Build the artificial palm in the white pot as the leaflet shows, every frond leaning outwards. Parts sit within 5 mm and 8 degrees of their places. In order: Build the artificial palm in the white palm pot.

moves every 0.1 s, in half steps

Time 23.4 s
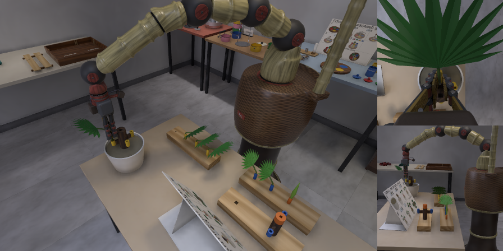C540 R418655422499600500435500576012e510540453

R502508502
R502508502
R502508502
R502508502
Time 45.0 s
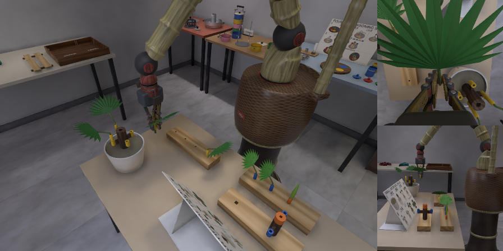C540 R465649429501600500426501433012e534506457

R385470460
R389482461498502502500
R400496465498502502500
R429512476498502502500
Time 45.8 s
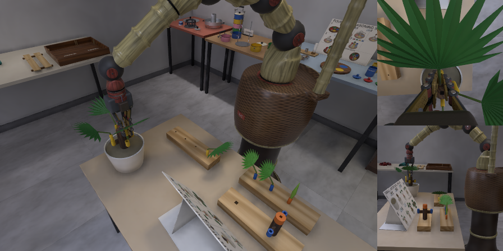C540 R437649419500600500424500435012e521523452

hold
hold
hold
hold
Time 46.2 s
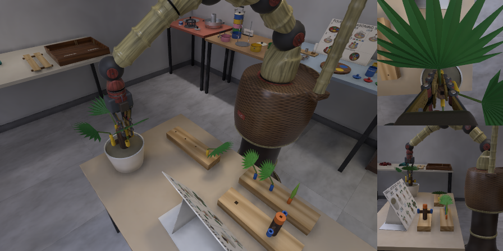C540 R436650419500600500424500435012e520523451

R498498502
R494498503498500500500
R491502506498500498500
R491504506
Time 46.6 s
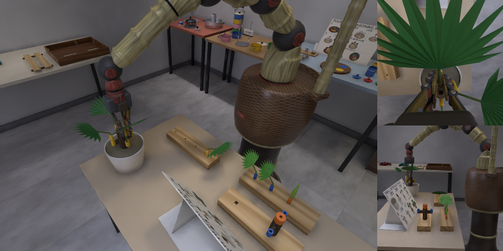C540 R435650419501600499424500435012e520524452

R497508505
R500508502
R502508502
R502508502
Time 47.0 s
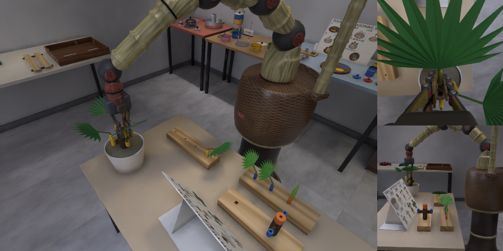C540 R435653420501600499424500435012e518526452

R502508502
R500508502
R500508502
R502508502
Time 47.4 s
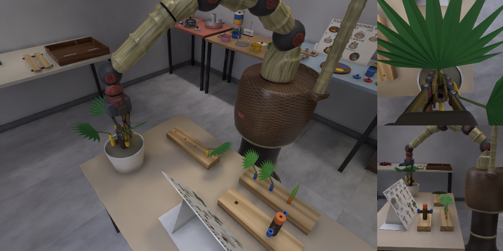C540 R434655419501600499424500435012e518528451

R502508502
R502510502
R503510504
R503508504
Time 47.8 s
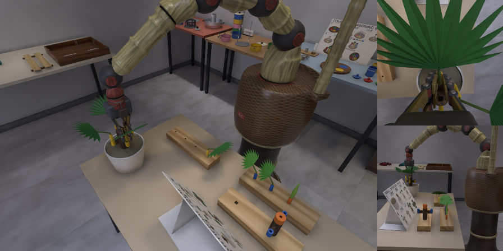C540 R435658420501600499424500435012e517529451

R500508502
R500508502
Re487510496
hold
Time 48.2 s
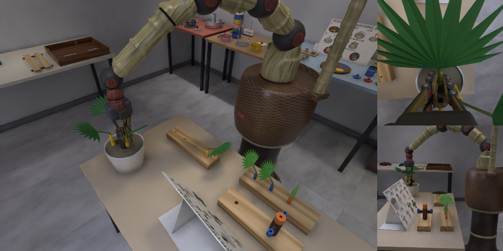C540 R434659420501600499424500435012e517530451

hold
hold
R502498502500500500514
R502496502
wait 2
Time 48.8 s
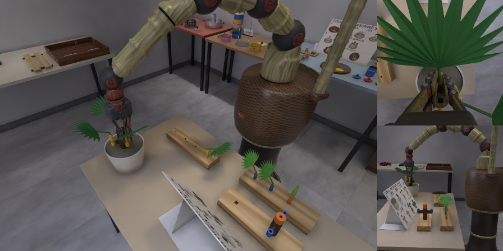C540 R434659419501600499424500435016e516530451

hold
R503492504
R503476504
R503456504
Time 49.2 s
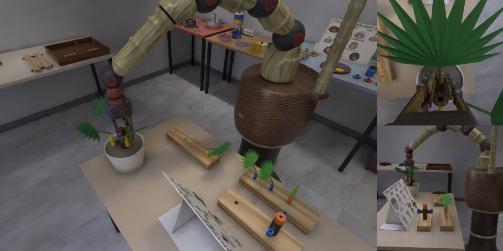C540 R434657420501600499424500435027e517529451

R500422502
R505398503498500500518
R517380505
R540380507500500500500
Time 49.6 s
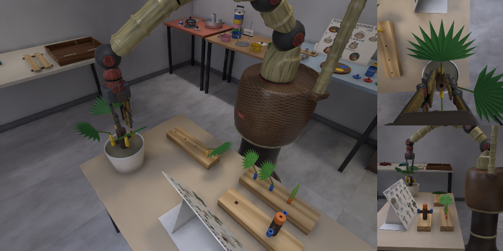C540 R436637420500600498424499435027e522517453

R571396510
R598422515502498500500
R619458519
R626482520
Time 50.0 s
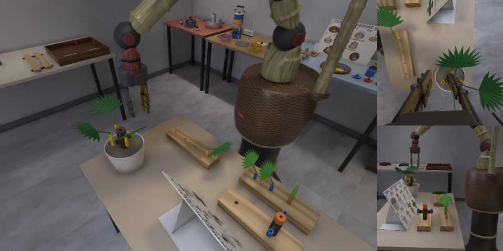C540 R456624422499600499425499434045e537498457

R630506522502498498500
R628520522
R626534520500496498500
R623540519
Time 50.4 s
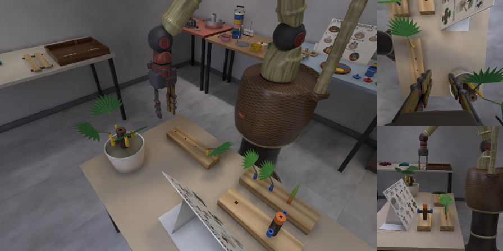C540 R481629425499600499426499433045e551488459

R620548521502498498500
R617554520
R613564518502498498500
R609570517500498498500
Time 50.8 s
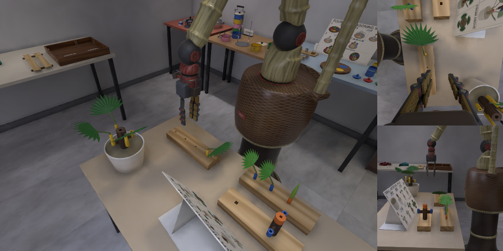C540 R504641428500600500427500432045e559486459

R603578518
R595584518
R580588514500498500500
R563588511
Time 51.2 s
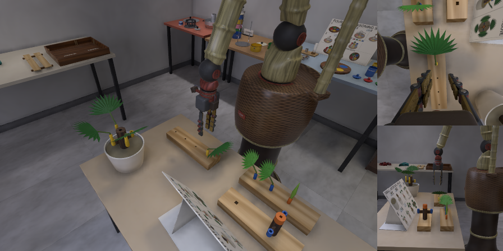C540 R522658431500600500427500431045e559492454

R538574507
R519554507
R507526503
hold
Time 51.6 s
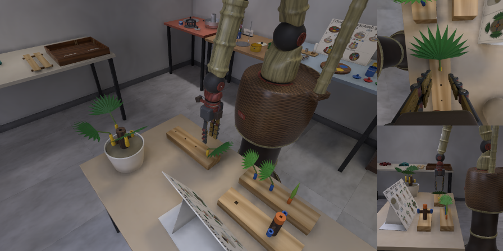C540 R526668431500600500428500431045e554499450

hold
hold
hold
R498514502500500500490
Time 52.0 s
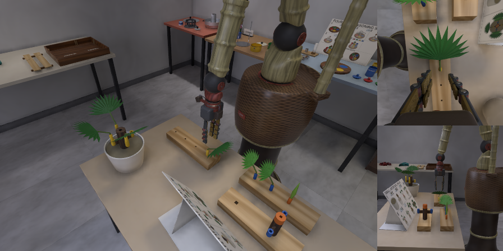C540 R526668431500600500428500431045e554499450

R498534502
R498560502
R498576500
R500580502
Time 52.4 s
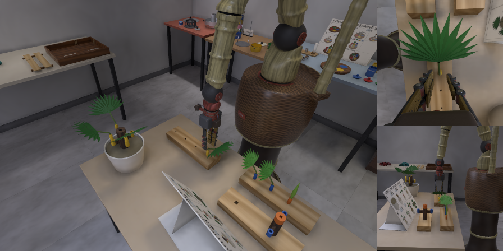C540 R525681431500600500428501431034e548508446

R502574502
R500558502
R500542502
R501520504
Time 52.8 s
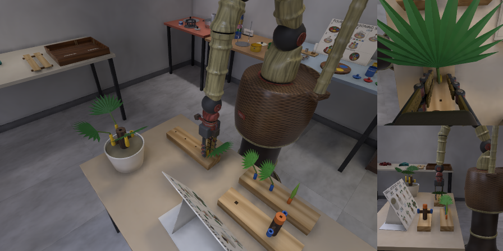C540 R525693431500600500428500431035e542520442

R503506504
hold
R502496502500500500473
hold
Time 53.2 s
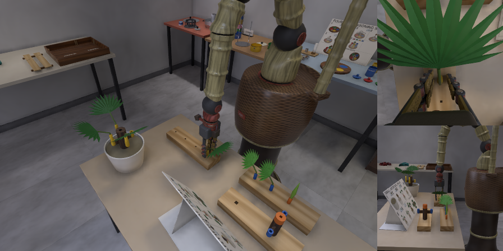C540 R526693431500600500428500431035e542521441

hold
hold
hold
hold
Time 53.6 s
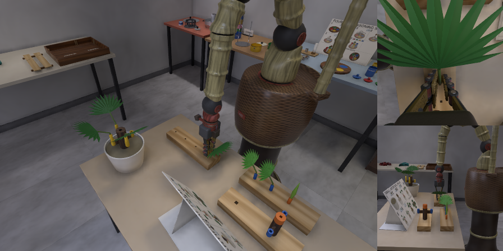C540 R526693431500600500428500431013e542521441

hold
hold
hold
hold
R500478502
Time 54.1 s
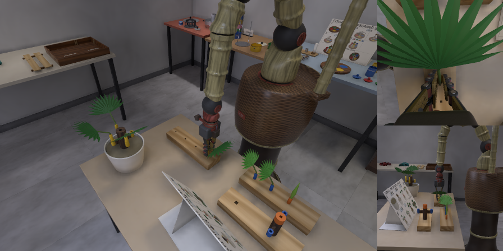C540 R526693431500600500428500431012e542521441

R500458502
R498434502498502500500
R494420503500510500500
R478400504500532500500
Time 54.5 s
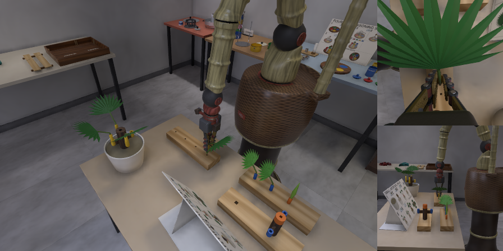C540 R525682431500600500426499433012e546511445

R462388503500558498500
R446390504500584498500
R436402507500600498500
R430420508502606498500
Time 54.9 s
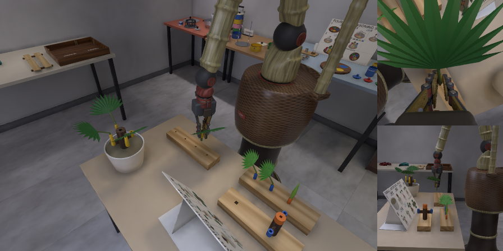C540 R516662432500600499402500478012e553496453

R428432507500608498500
R430444506500608500500
R432450506500608500500
R432458506500608500500
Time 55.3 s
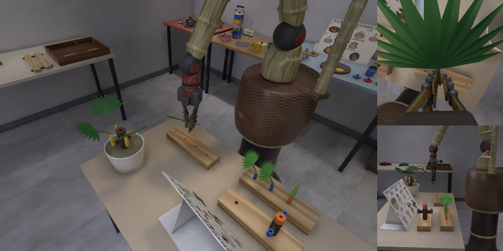C540 R501650433500600500413500550012e552492458

R430460506500608500500
R430466506500608500500
R432468508500608500500
R432472506500606500500
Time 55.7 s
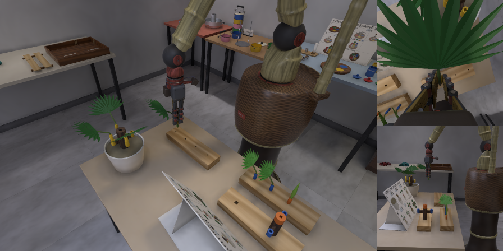C540 R487644434501600500470500596012e548492460

R432474506500606500500
R432478506500608500500
R434482508500608500500
R432484508500608500500
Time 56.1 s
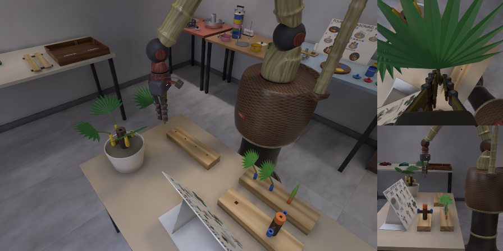C540 R475640435501600500534500594012e543495461

R432486506500608502500
R432490506500608502500
R432494506500608502500
R432498508500608500500
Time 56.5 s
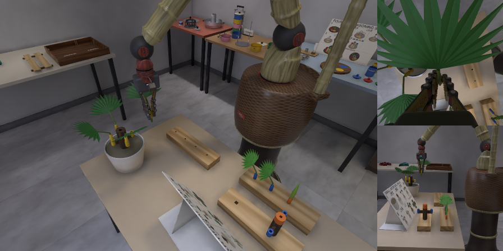C540 R459638436501600500593499537012e536500462

R432500506500606500500
R434506506500606500500
R434512506500606502500
R438524507500602502500
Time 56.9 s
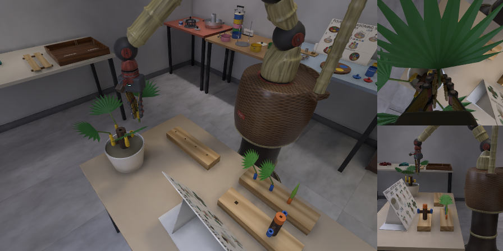C540 R446640437501600500594499465012e527508462

R444534506500590502500
R462542503500564502500
R478542502500538502500
R492524501498518502500
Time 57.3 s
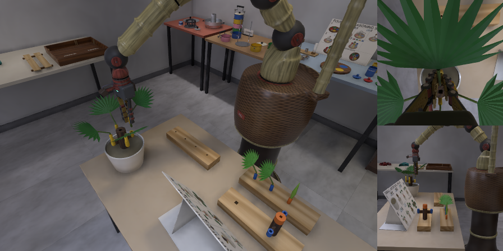C540 R437649438501600500568500426012e520518461

R500506502
hold
hold
hold
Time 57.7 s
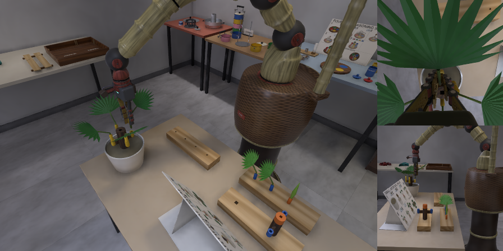C540 R437650438500600499565500424012e520518461

hold
hold
hold
hold
R504498497
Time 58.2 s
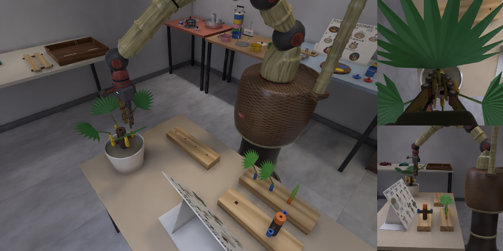C540 R436650438500600499565500424012e520518461

R503500493502502500500
R500502490502504500500
R500502490502506500500
R501504494
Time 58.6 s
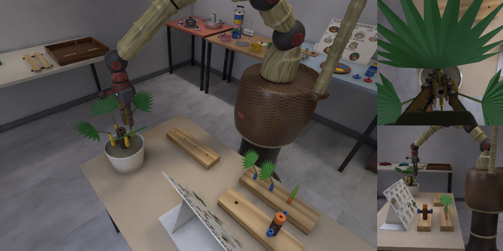C540 R436651436501600501564500423012e519520460

R502506498
R502508502
R502508502
R502508502
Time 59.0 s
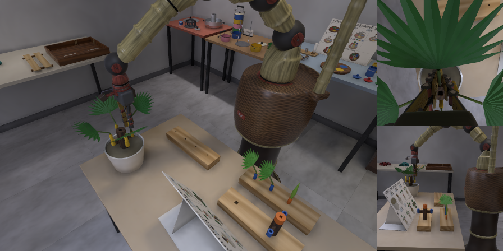C540 R436653436501600501563500422012e519521459

R502508502
R502508502
R502510502
R502508502
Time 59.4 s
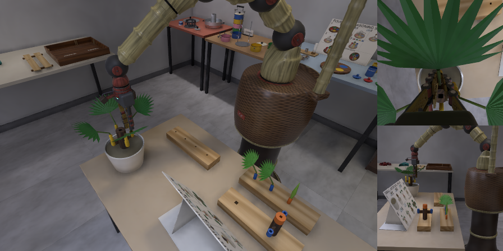C540 R436655436501600501563500422012e518522459

R502508502
R502508502
R502510502
R502510502
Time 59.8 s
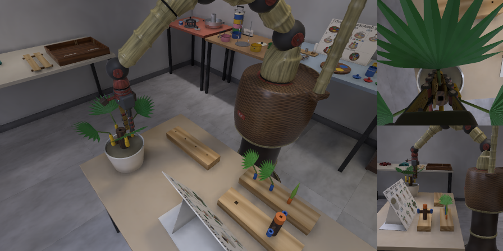C540 R436658436501600501563500422012e518524459

R502508500
R502504500
hold
R502500502
